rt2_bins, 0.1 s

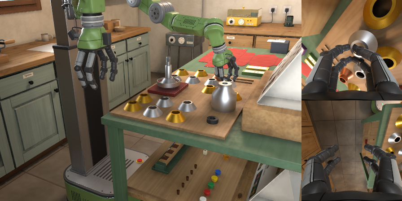R 454 -549 230, 0 0 -100, 0 100 0, 62, tips 18 -39 147, 18 39 147, -18 39 147, -18 -39 147. L 663 111 63, 24 29 -93, -59 -71 -38, 0, tips 18 5 146, 18 -10 145, -18 -4 146, -18 7 146. Base. Camera 974 -1160 481, -46 80 -38, 87 49 -3

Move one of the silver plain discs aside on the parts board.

0 128 128 128 128 128 128 128 128 128 128 128 128 128 128 128 128 128 128 128 132 134 122 128 128 128 255 128 128 128 128 128 128 128 128 128 128 128 128 128 128 128
